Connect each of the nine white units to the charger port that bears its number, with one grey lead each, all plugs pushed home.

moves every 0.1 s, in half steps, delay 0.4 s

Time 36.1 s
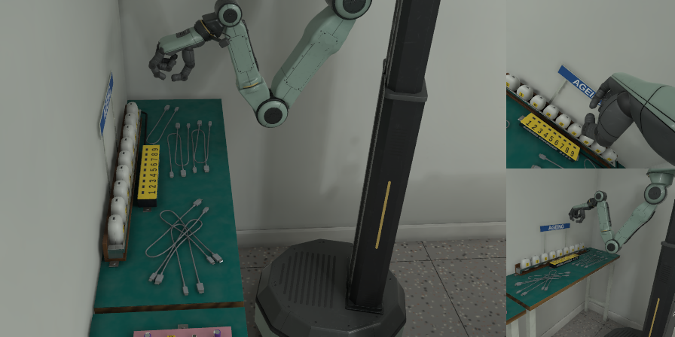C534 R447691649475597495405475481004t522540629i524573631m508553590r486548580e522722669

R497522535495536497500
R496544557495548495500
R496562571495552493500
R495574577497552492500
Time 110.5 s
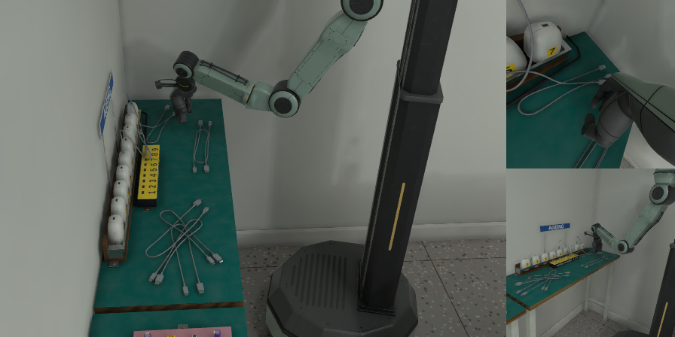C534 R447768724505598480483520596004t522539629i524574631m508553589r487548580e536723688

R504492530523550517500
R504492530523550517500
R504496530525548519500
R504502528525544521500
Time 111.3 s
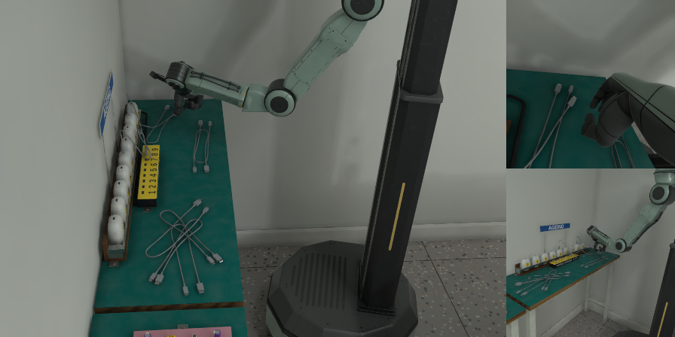C534 R448765739477595520555496583004t523539629i524574631m508553589r487548580e532721686

R500504500
R500502500
hold
hold
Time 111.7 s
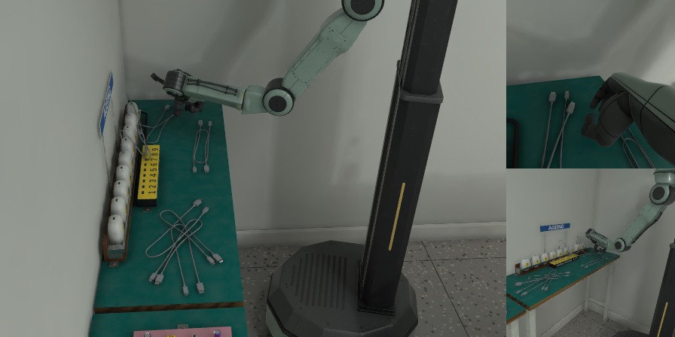C534 R448768741475593527564495577004t522539629i524574631m508553589r487548580e530720686

hold
R500496500
R500486500e498484500
R500470500e498466500
R500456500e500458500
R502448500e500458500
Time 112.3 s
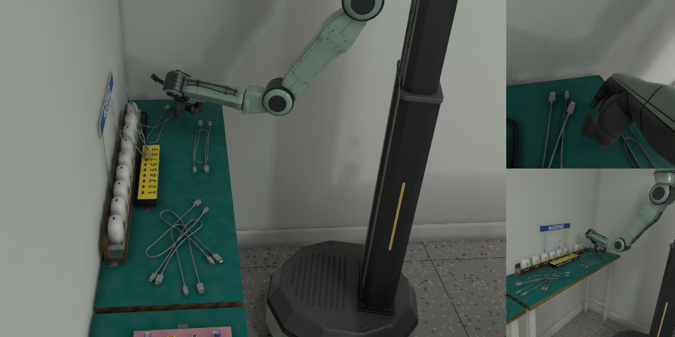C534 R448768741475593527564495577004t522539629i524574631m508553589r487548580e530720686

R500448500e500458500
R500458500e498458500
R500462500e498458500
R500460500e500458500
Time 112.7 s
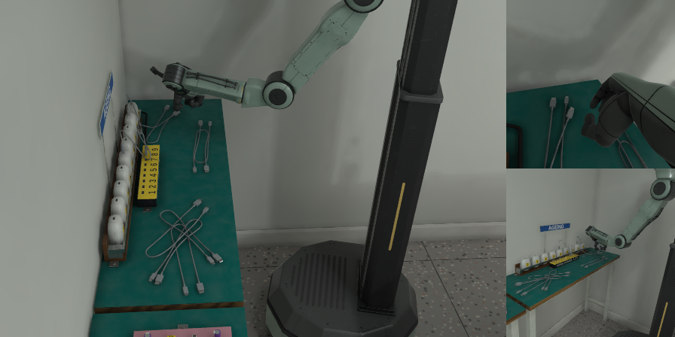C534 R448759741475593527564495577004t522539629i524574631m508553589r487548580e530712686

R500460500e500458500
R500462500e500458500
R500470500e500458500
R500486500e500476500
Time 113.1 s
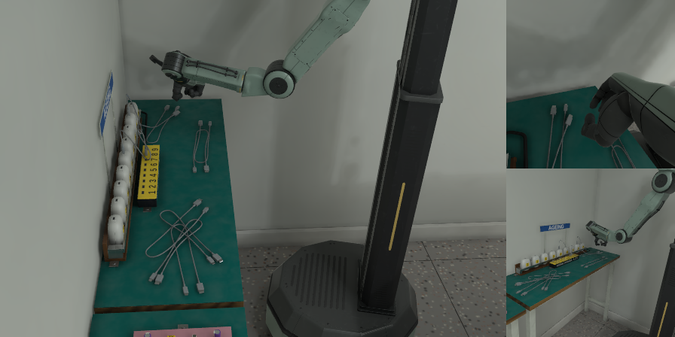C534 R448748741475593527564495577004t522539629i524574631m508553589r487548580e530702686

hold
hold
hold
hold
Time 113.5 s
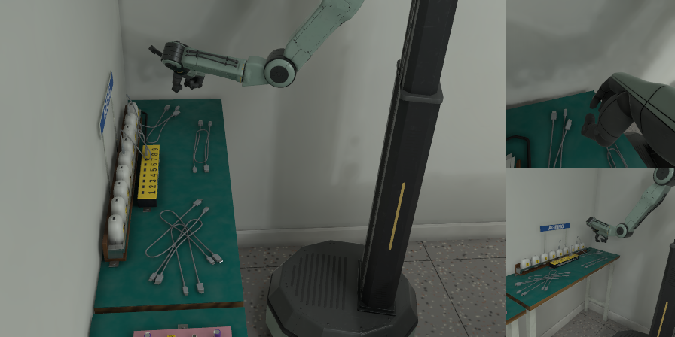C534 R448743741475593527564495577004t522539629i524574631m508553589r487548580e530694686

R502496498497494492500
R503496494494484485500
R507502489488474473500
R510510486483466464500
R510512486481462462500
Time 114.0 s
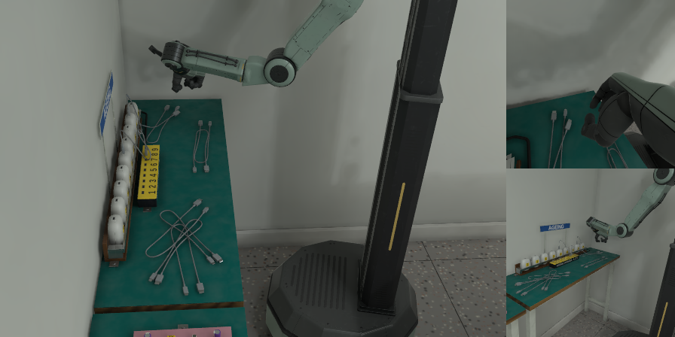C534 R448743741476593526563494577004t522539629i524574631m508553589r487548580e530694686

R512512486479460465500
R514512488479460465500
R516512488481460464500
R516510488479460467500
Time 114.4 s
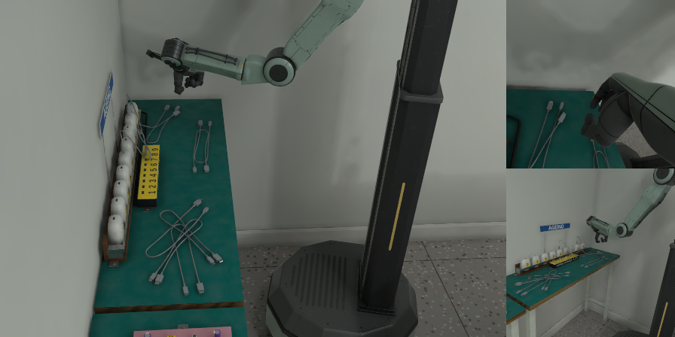C534 R451745738497599511539491592004t522539629i524574631m508553589r487548580e529694686

R516510488479460467500
R518508487479458467500
R519508489479458467500
R521506491478458469500
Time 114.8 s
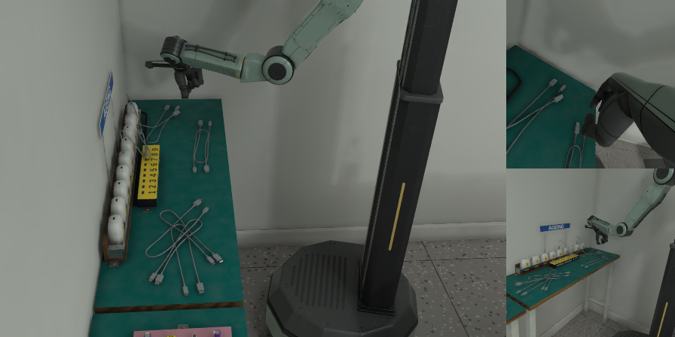C534 R455747735520598499511498599004t522539629i524574631m508553589r487548580e529693688

R521504493478458471500
R520504495478456471500
R520504495478456471500
R520502495476456471500
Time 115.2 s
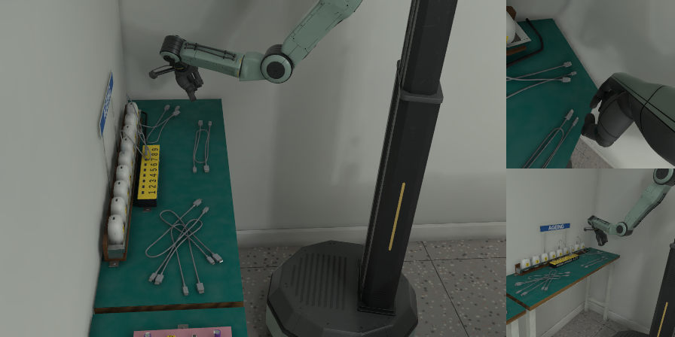C534 R461749732548587494477519596004t522539629i524574631m508553589r487548580e528692689

R518500498476456471500
R518500500476456473500
R516500502476456475500
R517498504476454475500
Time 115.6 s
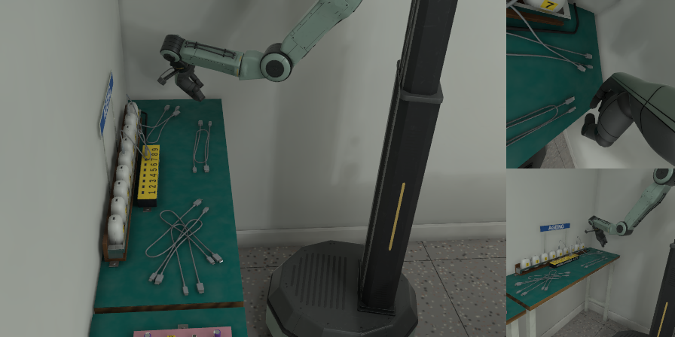C534 R466749731566575499456539581004t522539629i524574631m508553589r487548580e528692690

R517498504476454475500
R515500506476456475500
R513500506475454477500
R511500507473454479500
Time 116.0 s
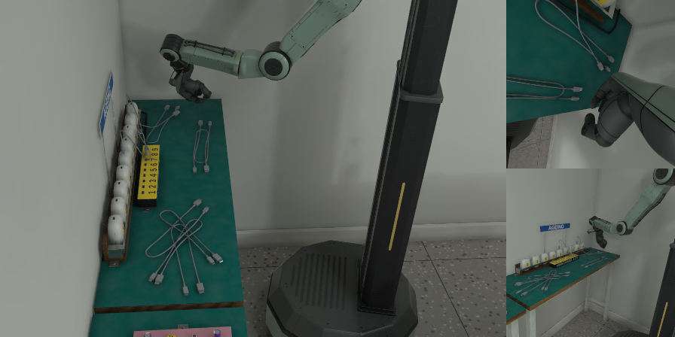C534 R470748732579559514442565550004t522539629i524574631m508553589r487548580e527691691

R511500509475454479500
R510500511475454479500
R507500509473454479500
R506500511473454481500
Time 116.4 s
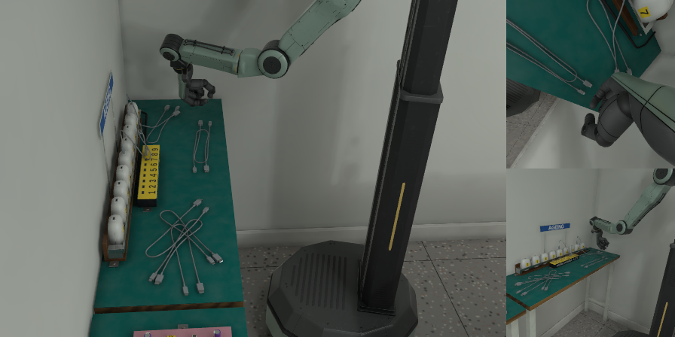C534 R473748733581550530443580519004t522539629i524574631m508553589r487548580e526691693

R506502511473454481500
R504504512474452483500
R501506510472452484500
R501506508472454484500
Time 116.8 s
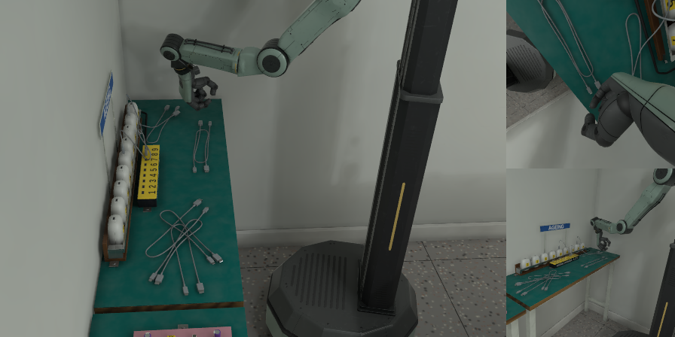C534 R475748737572546551459589479004t522539629i524574631m508553589r487548580e525690694

R499508510472454486500
R499510510472454488500
R499510508470452488500
R497510506470452488500
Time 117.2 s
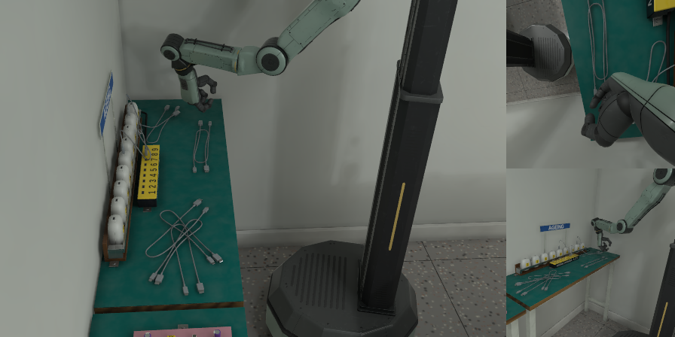C534 R475749740557550565484584449004t522539629i524574631m508553589r487548580e525689695

R497512505470454488500
R496512503470454490500
R496512503468452490500
R496514501468452490500
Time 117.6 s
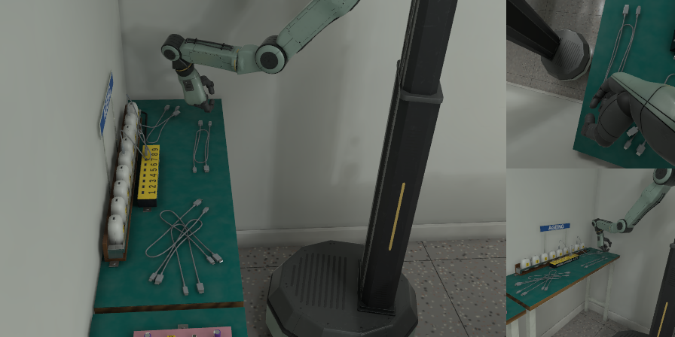C534 R474752742539560570511573432004t522539629i524574631m508553589r487548580e524688697

R496516499469454492500
R497518494467454492500
R499516494467454492500
R503518492465456493500
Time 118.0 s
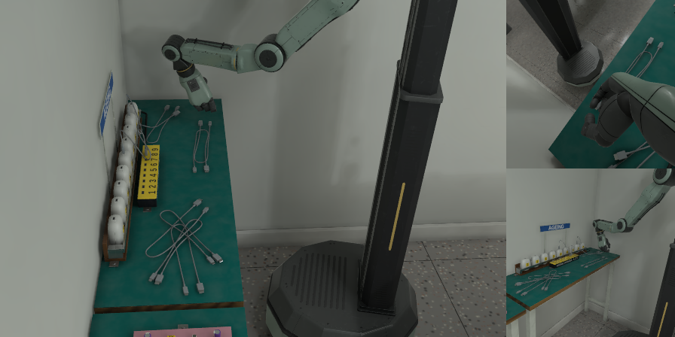C534 R472756742517575563546551427004t522539629i524574631m508553589r487548580e523687698

R507518489465460493500
R513516490473470492500
R515512492481482493500
R509506495489492495500
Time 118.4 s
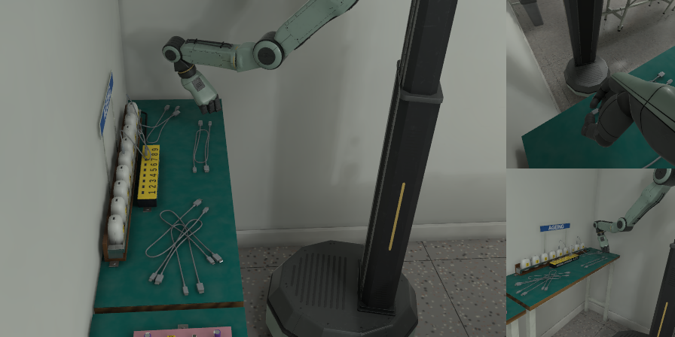C534 R471760740504588548570532436004t522539629i524574631m508553589r487548580e523686700

hold
hold
B501500500
B507500500
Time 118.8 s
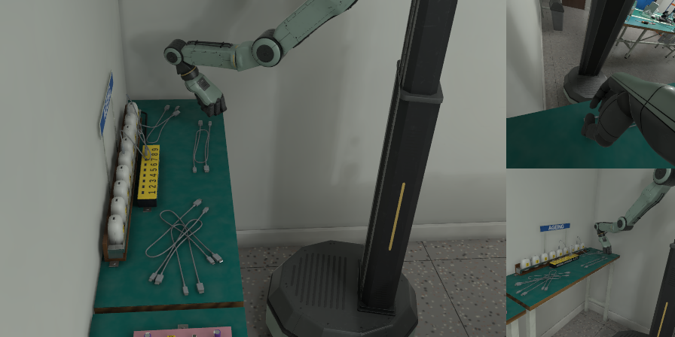C534 R473763737501595530583516447004t522539629i524574631m508553589r487548580e522685702

R500500500 B519500500
B533500500
B543500500
B548500499
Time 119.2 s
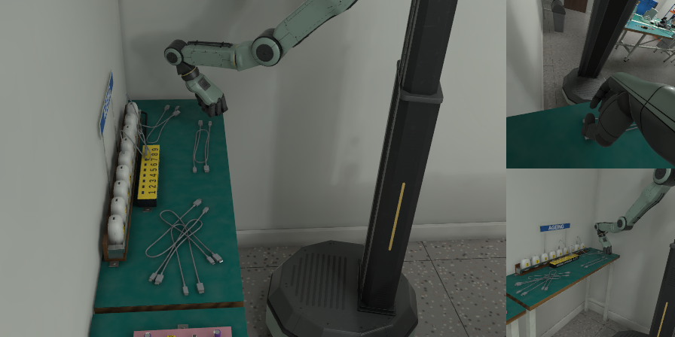C534 R473763737501595530583516447004t523539629i524574631m508553589r487548580e521685702

B549500499
B546500500
B539500500
B529500500
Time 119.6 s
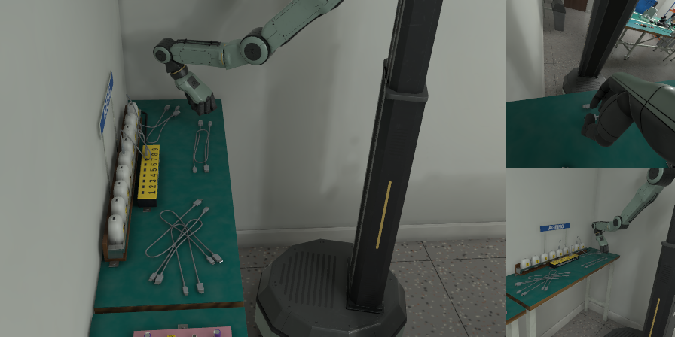C534 R455764740501595530583516447004t522539629i524574631m508553589r487548580e503685705

B516500500
hold
hold
hold
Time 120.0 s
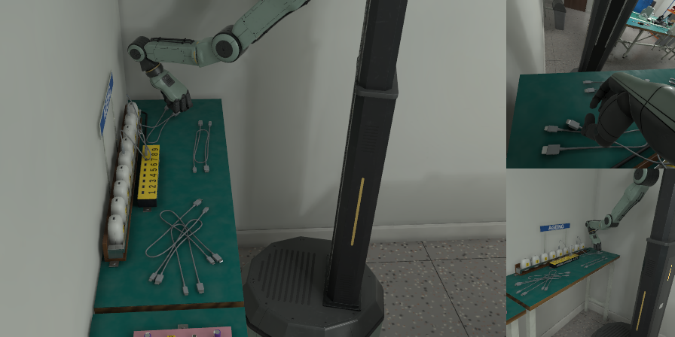C534 R439764743501595530583516447004t522539629i524574631m508553589r487548580e486685708

hold
hold
hold
hold
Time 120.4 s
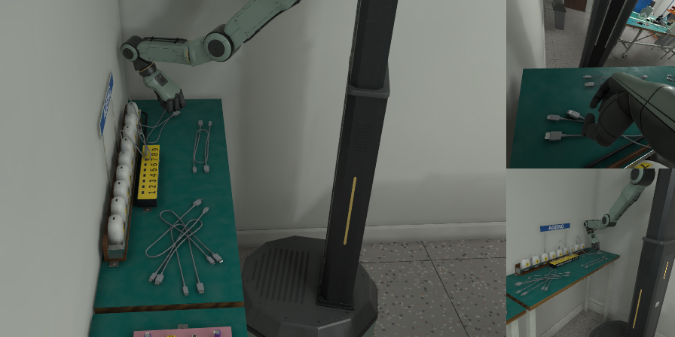C534 R437763743501595530583516447004t522539629i524574631m508553589r487548580e485685708

hold
hold
hold
R500510500
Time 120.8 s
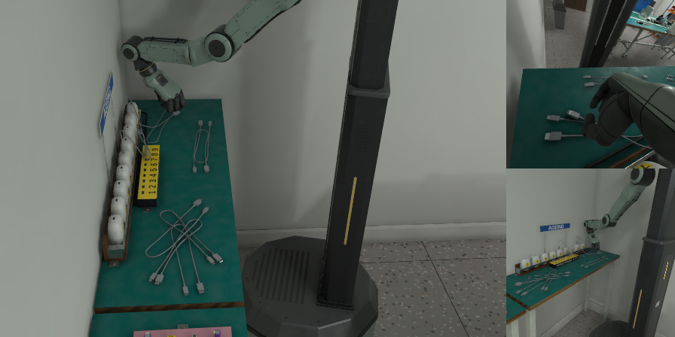C534 R436764743501595530583516447004t522539629i524574631m508553589r487548580e485685708

R502520498
R502520498
R500516498
R500510498
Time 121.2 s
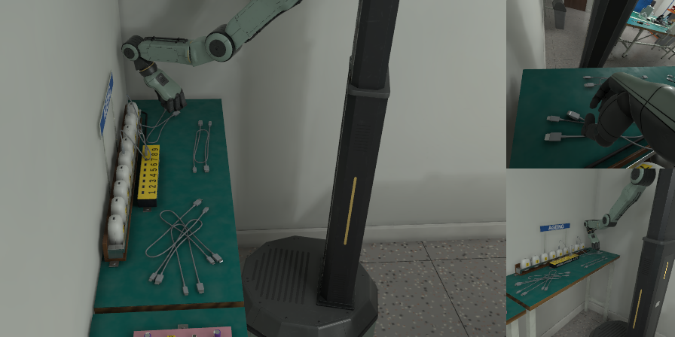C534 R436764743501595530583516447004t522539629i524574631m508553589r487548580e485685708

R500506498
hold
hold
hold
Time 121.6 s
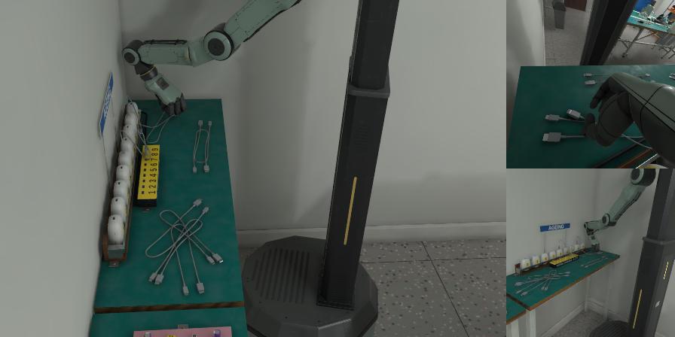C534 R437768743501595530583516447004t522539629i524574631m508553589r487548580e484684708

hold
hold
R501510506500498500500
R502520512
R500526512500498500500
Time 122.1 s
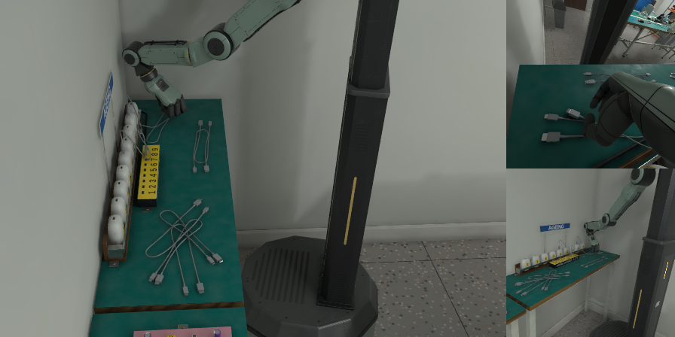C534 R437768743501595530583516447004t522539629i524574631m508553589r487548580e484684708

R499530508
R499524506
R501516504
R500508502500500500500
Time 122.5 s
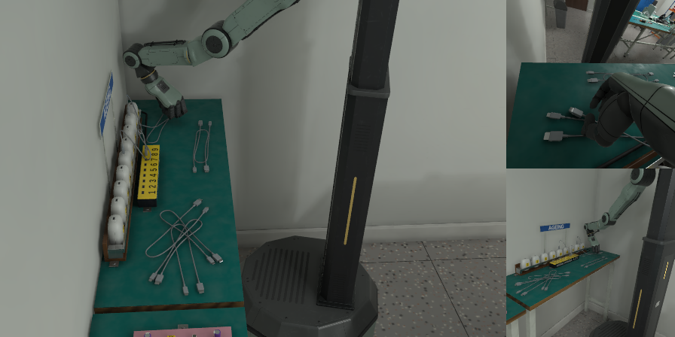C534 R437772745501595530584516448004t522539629i524574631m508553589r487548580e481681710

R500502500
hold
Rt500501500i500499501
Rt500504500i500496501
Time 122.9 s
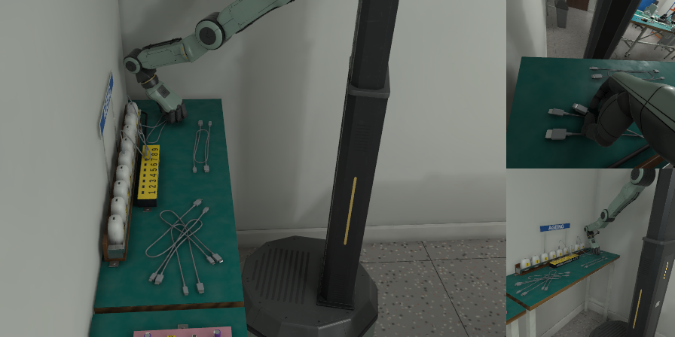C534 R437776745501595530584515448004t522539629i524573630m508553589r487548580e477676712

hold
Rt500504500i501495500
Rt500503500i501495500
Rt500503500i501495500
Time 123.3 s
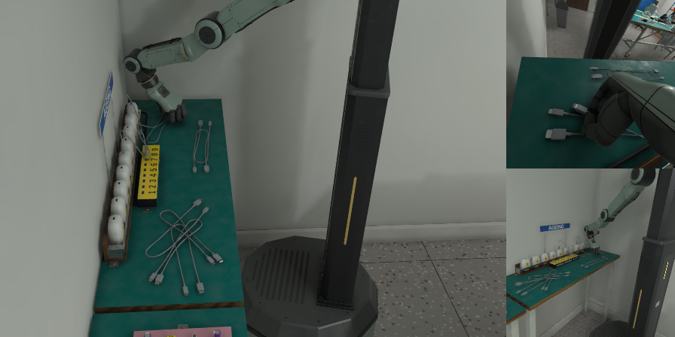C534 R437776745501595530584515448002t523541629i524572630m508553589r487548580e477676712

Rt500498500i500496500
Ri500496500
Ri500496499
Ri501496499
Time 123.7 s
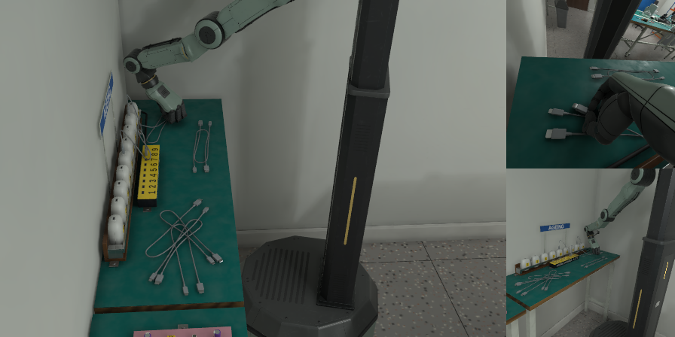C534 R437776746501595530584515448000t523544629i525565631m508553589r487548580e477676712

Rt500504499i500498499r500500499
Rt500506499i500498499m500500497r500500497
Rt500506498i500497498m500500496r500500496
R500496500t501506498i501496498m500500496r500500496
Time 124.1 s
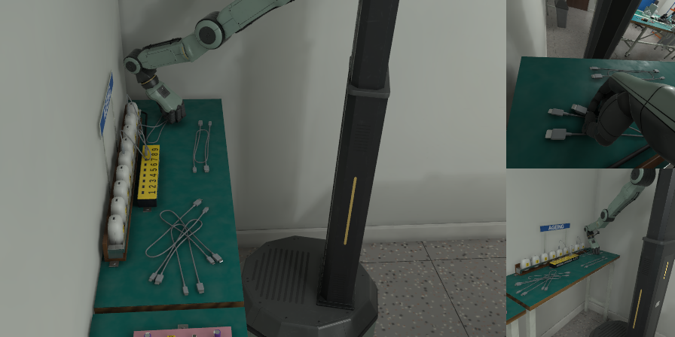C534 R437776745501595530584516448000t522542628i526561630m508553589r487548580e477676712

R502490498t501507497i501495497m500500496r500500497
R499484494m500500496r500501497
R501480492t500507497i501494496m500500496r500501497
R501478492t501508497i502493496m500500496r500501497
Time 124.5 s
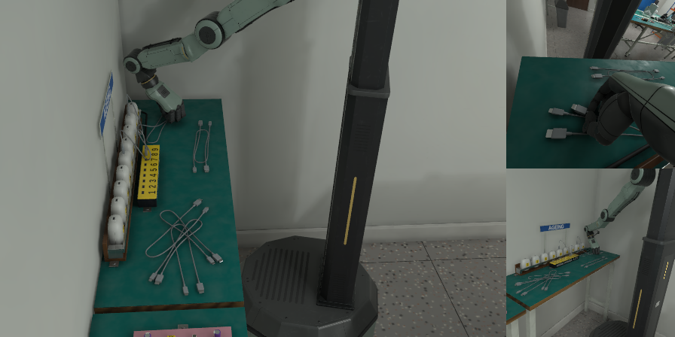C534 R437776746501595530584515448000t522544629i525562631m508553585r487548576e477677712

R501480492
R499484496t501509496i501492495m500501497r500501497
R500492498t501510495i500491494
hold
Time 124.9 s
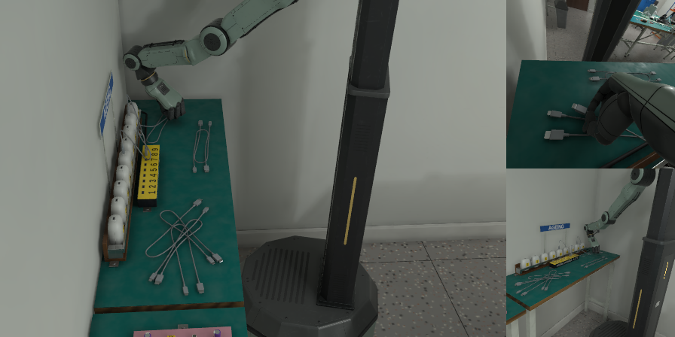C534 R437771744501595530584516448000t522545629i526562631m508553580r487550572e482682709

Rt501508496i502492495m500500498r500501498
hold
hold
Rt501508496i501492495
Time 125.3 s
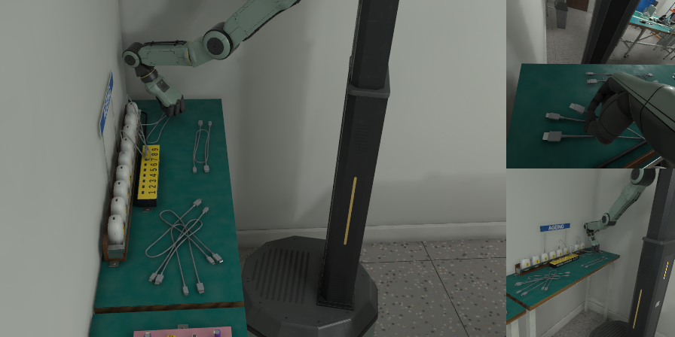C534 R437769743501595530584516448000t522546629i525562631m508554577r487550569e483683708

Rt501508496
Ri500492495
Ri500493496
Rt502509496i501493495
